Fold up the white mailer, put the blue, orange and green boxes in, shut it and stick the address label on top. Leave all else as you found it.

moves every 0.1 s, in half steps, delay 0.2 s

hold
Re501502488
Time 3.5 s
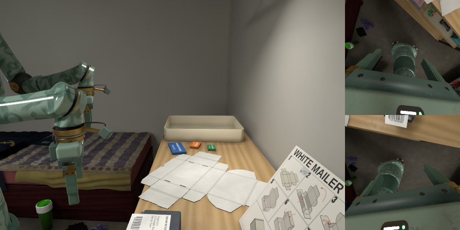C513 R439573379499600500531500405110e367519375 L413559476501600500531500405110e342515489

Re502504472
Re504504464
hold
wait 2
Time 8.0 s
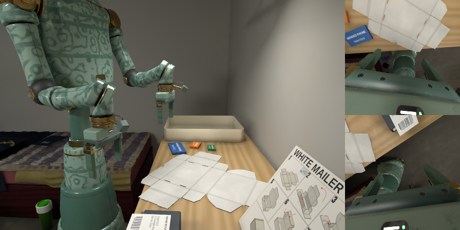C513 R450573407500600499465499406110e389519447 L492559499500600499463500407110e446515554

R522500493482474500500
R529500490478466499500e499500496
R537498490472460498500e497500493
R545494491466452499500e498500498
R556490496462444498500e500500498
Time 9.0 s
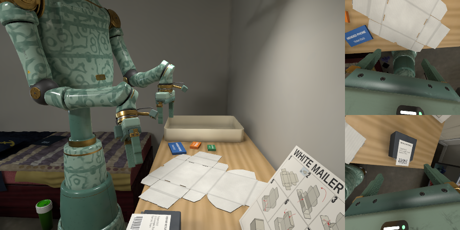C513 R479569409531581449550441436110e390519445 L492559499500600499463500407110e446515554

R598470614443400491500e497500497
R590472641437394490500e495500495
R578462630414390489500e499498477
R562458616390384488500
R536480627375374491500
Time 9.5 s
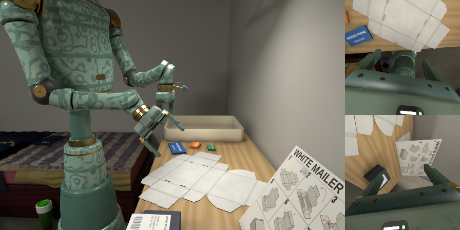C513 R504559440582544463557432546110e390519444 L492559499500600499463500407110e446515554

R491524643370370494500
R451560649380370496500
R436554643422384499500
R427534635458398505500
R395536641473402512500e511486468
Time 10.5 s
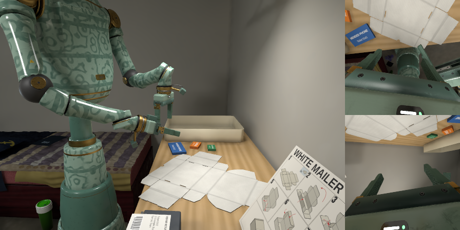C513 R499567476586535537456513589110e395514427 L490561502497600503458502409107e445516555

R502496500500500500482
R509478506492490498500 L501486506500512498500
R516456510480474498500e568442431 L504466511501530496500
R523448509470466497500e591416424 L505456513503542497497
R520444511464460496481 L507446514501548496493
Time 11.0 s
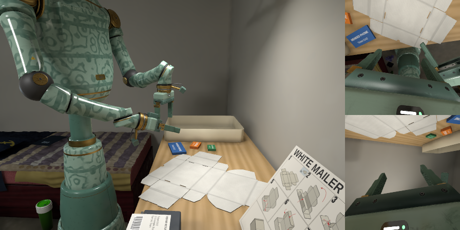C513 R502560478582537544446523581092e402508420 L490557503500600503446502416105e445516557

R523432515456450494500 L509434516500556498500e525492518
R527420516448442493482 L512424519501564496495e560474542
R531412515444438492500 L514416520499570496500e595448570
R534408512443436491482 L513414523499574496495e609424579
R534402512440434493500e572340545 L511412525500576498500e604410574
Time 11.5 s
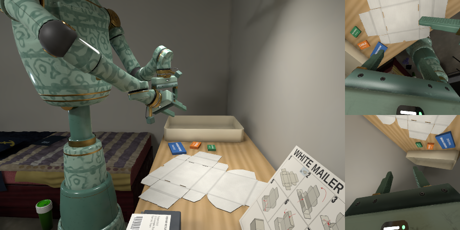C513 R509540482559555559421554529041e432471409 L493537508506600501408506461090e458510566

R533402509438434493481e547380547 L509412524500574498495e591404563
R534404505437436490500 L507412522500574498500e576402554
R533404507441436491482 L508412520500574498495e558408545
R535402508443436491500 L510410521499576496500e543416538
R533410507444440492500 L510416521498570498500
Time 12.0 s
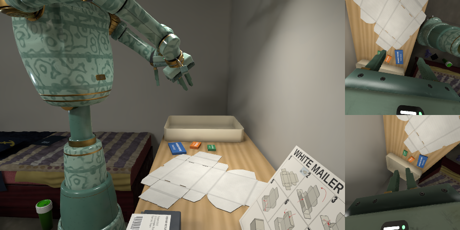C513 R519513484530583547433554449000e445440422 L496513514509599496405510530080e481485582

R520444504464462494500 L505448513500542500500
R506480501488486499500 L501482504500514500500
hold
hold
hold
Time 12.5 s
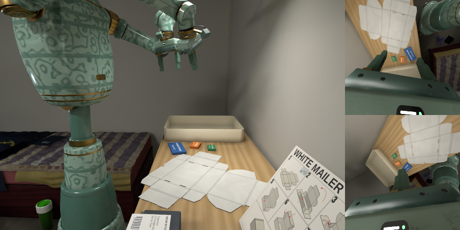C513 R523503485523591535450542425000e448434433 L497504516509599493417511555080e484476586

hold
R497500503
R497500503 L498500502
hold
hold
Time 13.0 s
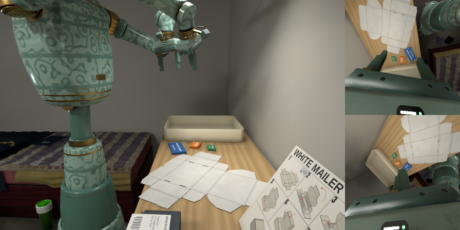C513 R523504486523591535450542425000e448434433 L497504516509599493417511554080e484476586

R500500500
hold
hold
R498504500e499514494 L500504500e503496503
R498512500e500528490 L500512500e508492508
R500520500e500536490 L498520500e508494510
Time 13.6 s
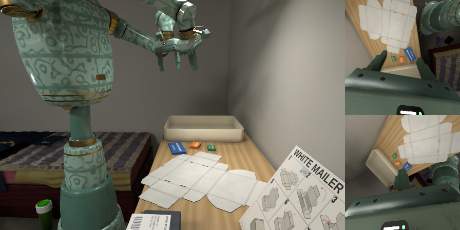C513 R523504486523591535450542425000e448436433 L497504516509599493417511554080e484476587

R500526500e500540492 L498526500e508504508
R500532500e500544492 L500530500e507512508
R498538502e500550492 L500538502e507520508
R500542500e501554494 L500542500e505524505
R500550500e501558494 L498548500e503530505
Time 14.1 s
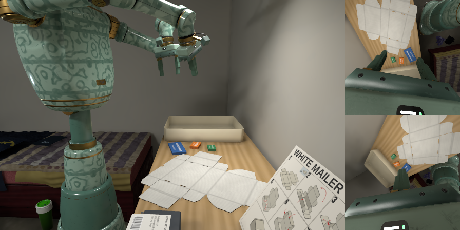C513 R523512485523591535449542425000e448447431 L497513516509599494417511554080e486478589

R500546500e501552494 L498544500e503530505
R498542502e501550494 L500542500e503530503
R498538500e501546494 L500540502e503530503
R498538500e501546494 L498538500e503530503
R500536500e501542494 L498534500e506528501
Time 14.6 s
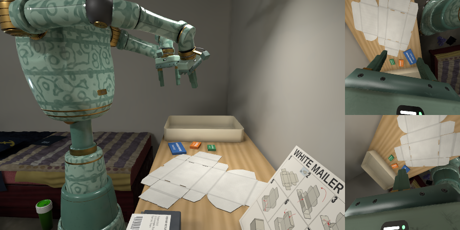C513 R523524486523591535449542425000e448462430 L497524516509599494417511554080e487486590

R500538500e503544495 L500536500e506530501
R500540500e501548494 L500542500e506534501
R500542502e501548494 L500544500e506536501
R498544502e503550495 L500542500e506538501
R498544500e504550493 L498542502e506538501
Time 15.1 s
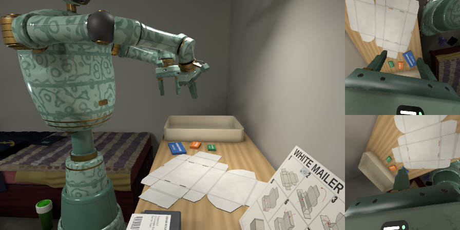C513 R523536485523591535449542425000e449475429 L497537516509599493417511554080e489495591

R498546500e504550493 L498544502e506538501
R500544500e504550493 L500546500e506538501
R500542500e504548493 L500542500e506538499
R500544500e504548493 L498542500e506538499
R500540500e504548493 L498542500e506536499
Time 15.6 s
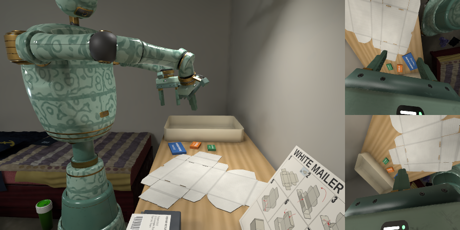C513 R523547485523591535449542425000e450489427 L497548516509599494417511554080e490506591

R498538500e504544493 L500540500e506534499
R498538502e504542493 L500538500e506534499
R500538502e506542493 L498538500e508534500
R500542500e506546491 L498540500e508536500
R498540500e506546491 L500540500e508538500
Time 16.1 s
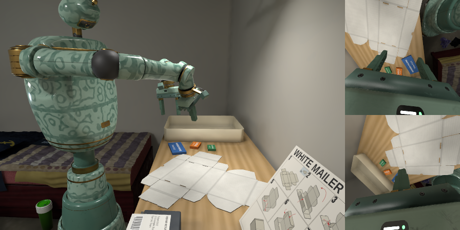C513 R523559486523591535449542425000e451501425 L497559516509599494417511554080e492516591

R498542500e506546491 L500542500e508538500
R500540500e506544491 L500540502e508536500
R500540500e506546491 L498540502e510536500
R500540500e506546489 L498540500e511536498
R498544500e508550490 L500544500e511540498
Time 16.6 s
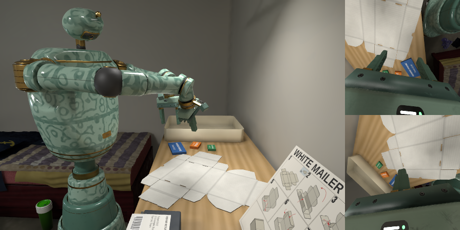C513 R523570485523591535449542425000e453513422 L497571516509599494417511554080e495526591

R498546500e508550490 L500544500e511540498
R500544502e508548490 L498544500e511540498
R500542500e508548490 L498544500e511540498
R498540500e508546490 L500540500e511536498
R498538500e508542490 L500536500e511534498
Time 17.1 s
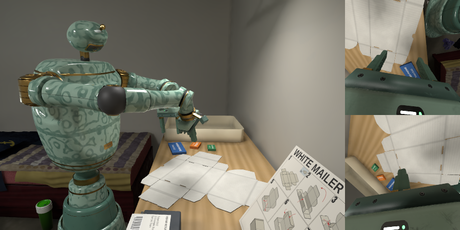C513 R523584485523591535449542425000e455527419 L497584516509599494417511554080e497537591

R498538502e508542490 L498538500e511534498
R500538502e508544490 L498538500e511534498
R500538500e510544490 L498538502e513534499
R498532500e511542488 L500534502e515530499
R498526500e511538486 L500528500e515528497
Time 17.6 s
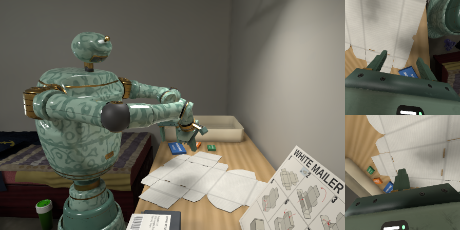C513 R523593486523591535449542425000e458539416 L497594516509599494417511554080e500546591

R498522500e508532490 L498522500e513520499
R498516502e505522495 L498514500e508512500
R500506502e502512498 L498508502e504504501
Le500498498
L500500500
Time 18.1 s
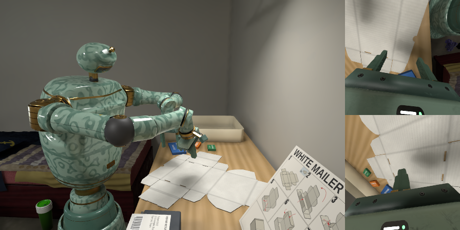C513 R523599485523591535449542425000e460546414 L497600516509599493417511554080e503551591

hold
R498502500
hold
R500512500 L498512502
R507546497500500498500 L496546501
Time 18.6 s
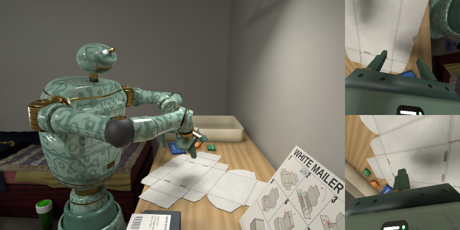C513 R523599485523591535449542425000e460546414 L497600516509599494417511554080e503550591

R511574494500498498500 L495576503502502500500
R509578496 L496576501
R502566498 L498564500502500502500
R498550500 L500550500
R498536500 L500536500502500500500
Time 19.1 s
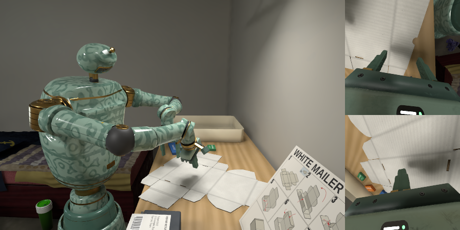C513 R525614485523591536450543424000e459556416 L496615516508600495417510555080e501560591

R500526500 L500524500
R500518500 L500516500
L500512500500500502500
hold
L500512500
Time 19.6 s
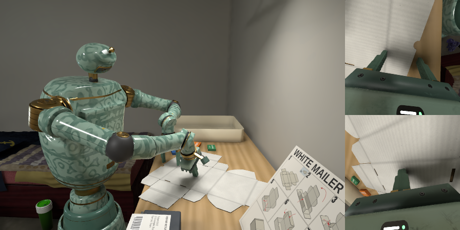C513 R525621485524590536451543424000e459560417 L496621516507600496417508555080e500563590

hold
R498510500 L502510498
R498516500 L512506492
R496520501 L519504488
R491520504 L523504489
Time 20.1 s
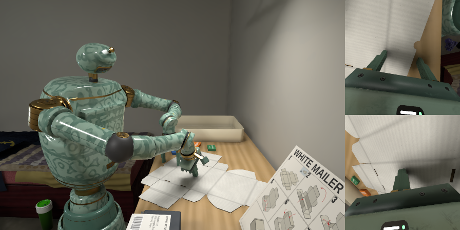C513 R525622485524590536451543424000e459560417 L497622516504600497417505556081e501563590

R489520506 L516500491
R489520506 L514490493499498496500
L507482497
L495488503
L488500510
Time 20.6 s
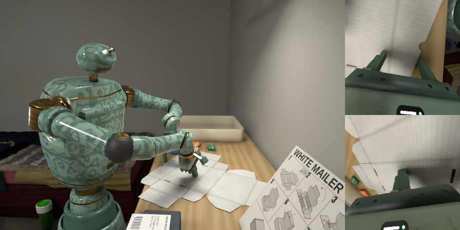C513 R524622485526590536451544424000e458560416 L499620515505600497417505555081e502562588

L488512508
L498516502
L508508493
L516504491
L519504490
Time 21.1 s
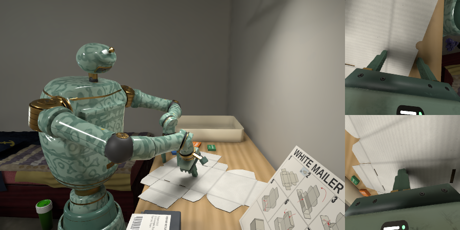C513 R524622485525590535451544425000e458560416 L498621516505600497417505555081e501563589

L514500491
L512486492495500495500
L514472493492500490500
L518458494489498483500
L522454495486498479488
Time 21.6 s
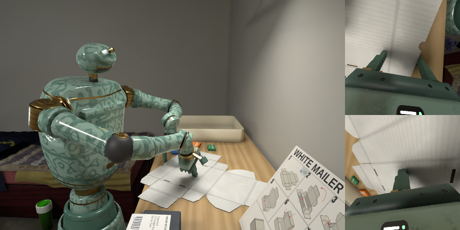C513 R524622485525590535451543424000e458560416 L499619515506600496417507556082e501562589

L524454495483500474500
L528458492483500474486
L524472491
L533480489496500499488
L545488481494500511500
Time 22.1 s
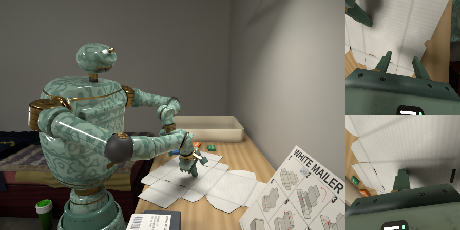C513 R524622485525590535451543425000e458560416 L504609513523596485420528553058e500558594

L552496479488502518500
L553504475484504517500
L551514474481504512500
L546526479481502510500
L537530490486502509500
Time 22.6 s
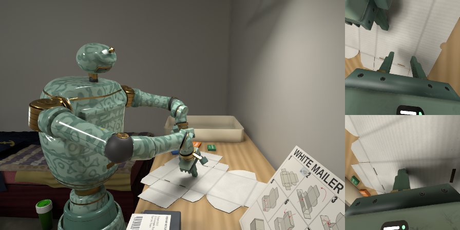C513 R524622485525590535451543425000e458560416 L519609507510595472418524552046e500560593

L523520497490502506500
R492514507 L506506501494500501500
R492502507 L490486510
R484482497496490501500 L473472519504500501500
R466452468485462493500 L459472528515500507500
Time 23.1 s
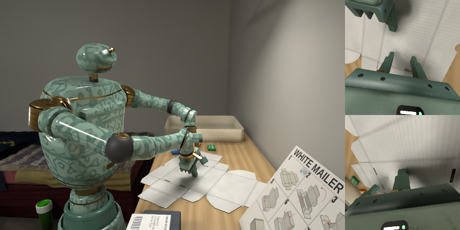C513 R524621485524590535451543424000e458560416 L522611506506594466417524551046e498562595

R445428445475434484510 L450490532521502515517
R422422452469418483507 L444522531526504522500
R406428471467410482500 L449548528526504522500
R396440481465408484506 L470556516515502514500
R388454488467410484509 L489552504
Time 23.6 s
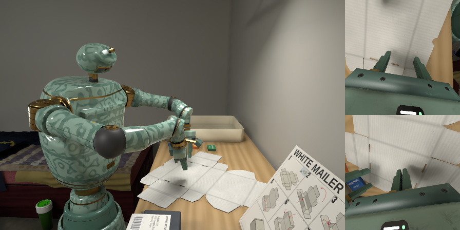C513 R507605476519594527509526404004e454548403 L509613514493598483417503555063e500559594

R386476495472418490500 L498544502
R385498503475428492503 L500536502
R380510516477432493500
R393514519480442496500 L500522502
R442510512490466500500
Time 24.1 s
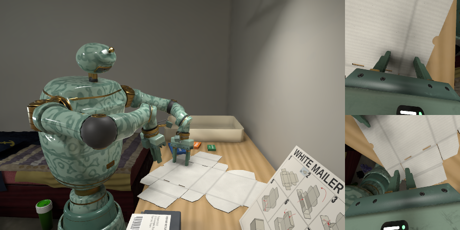C513 R476599476515598514574498433016e451540398 L508621515491599485417500556063e499563593

R483504504
hold
hold
hold
hold
R504500499
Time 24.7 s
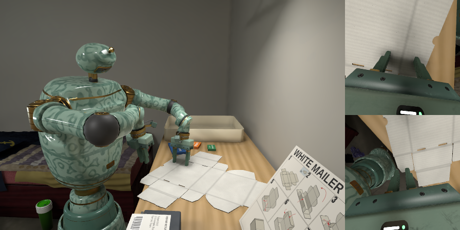C513 R468601477514598512583495445016e452540399 L508621515491599486417500556063e499563593

hold
hold
L500500500
R516500501502506500496 L496478501500500500507
R577500511511538506500 L472454504504500493500
R641500521524572513500 L447442509508500483507
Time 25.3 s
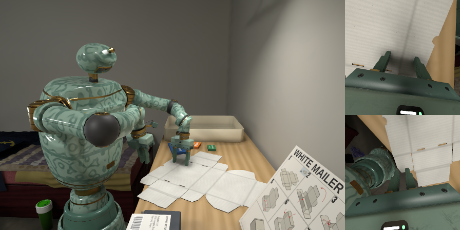C513 R471601477514598512582496443012e452540399 L508620515490599486417500556070e499562594

R661506523529586517497 L446454511509500479500
R653512520529588517496 L457470509508502481503
R631514517530590515500 L474488505507502485500
R611516516530590513494 L489506502506500491500
R587520513530590515500 L496526501
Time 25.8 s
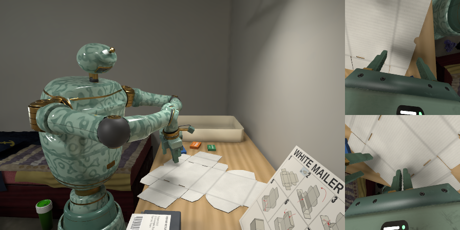C513 R512603483514595528510526404000e458545410 L496610517508599493418510556080e501556593

R564528508530588515500 L500542500502500500500
R538538506524570511500 L500542500
R518548502517550508500 L498534500502500502500
R506556501508526502500 L500526500
R500560500 L500520500
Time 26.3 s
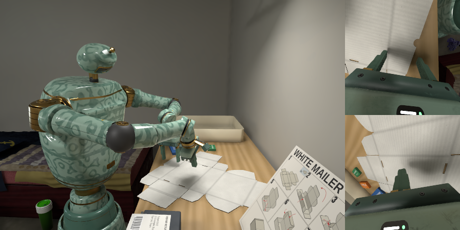C513 R524612485522591535452542423000e460552415 L496619517507600495418509556080e500561592

R498550500 L500514500
R498530500 L500510500
R500514500 L500510500500500500500
hold
hold
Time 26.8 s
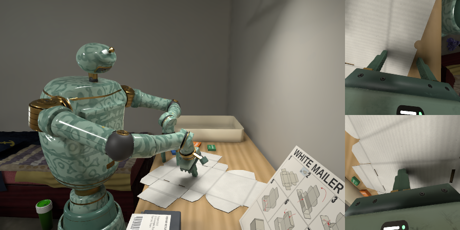C513 R524621484525590535449543425000e459558416 L496621517506600496418507556079e500562591

R498514500 L508506493
R498518500 L515506487500500500500
R493520503500500502500 L520504486
R489518506 L517502487
R488518508 L512492490
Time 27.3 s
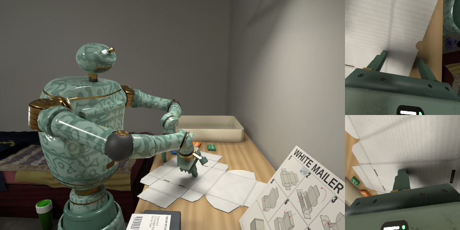C513 R524622484525590535450543425000e459559416 L498622516504600497418505557080e501562589

L507482495
L496486501
R489518506 L486500507
L486510509
L497514505
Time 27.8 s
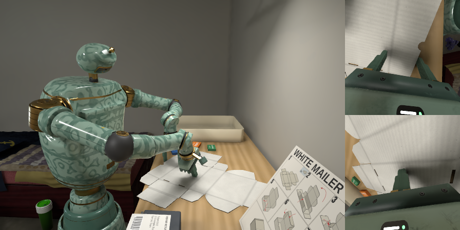C513 R524622485526590535450544425000e459558416 L497620516505600497418506557080e501562590

L507510495
L517504489
L519504488
L517502489
L512490492497498493500
